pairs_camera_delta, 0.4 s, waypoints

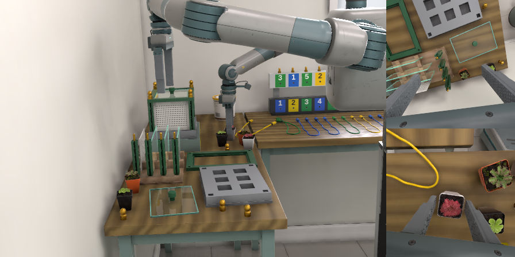R 166 5 2097, 5 97 25, -18 25 -95, 60. L -89 -139 1507, 5 97 25, -14 25 -96, 128. Base. Camera 586, -5 -97 -25

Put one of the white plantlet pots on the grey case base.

R: position x=+0 y=+0 z=-1 rotation rx=+0.1 ry=+0.0 rz=+0.1 grip=-13 | L: position x=+0 y=+0 z=+0 rotation rx=+0.1 ry=+0.0 rz=+0.1 grip=-68 | base forward=+0 left=+0 turn_left=+0.0
